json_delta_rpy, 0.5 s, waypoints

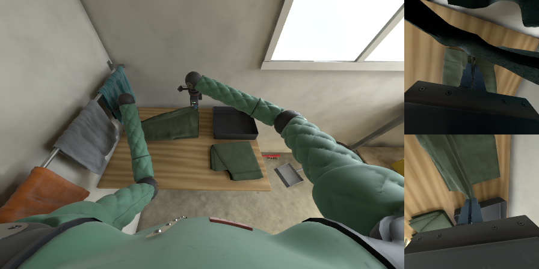R 834 47 1017, 18 0 -98, 98 -1 18, 4. L 791 478 914, 12 22 -97, 99 -2 12, 5. Base. Head 0 52. Camera 141 1 1605, 61 0 -79, 0 -100 0

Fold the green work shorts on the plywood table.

{"right": {"position": {"x": 77.8, "y": -2.3, "z": -43.8}, "rotation": {"roll": -0.4, "pitch": 2.3, "yaw": 0.1}, "grip": 0.00}, "left": {"position": {"x": 42.9, "y": -0.6, "z": -22.0}, "rotation": {"roll": 0.3, "pitch": 1.6, "yaw": 0.1}, "grip": 0.06}, "base": {"forward": 0.1, "left": -0.2, "turn_left": 0.0}}
